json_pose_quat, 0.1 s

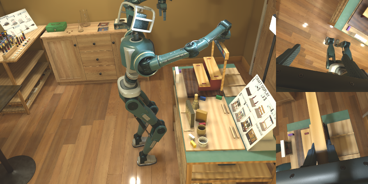R 639 -106 1166, 12 49 -86, 97 -24 0, 24. L 333 334 1273, 0 0 -100, 0 -100 0, 110. Base. Camera -252 -1645 2014, 12 80 -59, 97 -21 -9
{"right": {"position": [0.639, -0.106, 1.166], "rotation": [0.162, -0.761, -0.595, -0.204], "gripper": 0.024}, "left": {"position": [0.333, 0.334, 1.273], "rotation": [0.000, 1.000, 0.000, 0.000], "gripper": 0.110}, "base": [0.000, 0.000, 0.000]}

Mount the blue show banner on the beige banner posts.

{"right": {"position": [0.638, -0.106, 1.161], "rotation": [0.161, -0.761, -0.594, -0.204], "gripper": 0.014}, "left": {"position": [0.332, 0.334, 1.273]}}
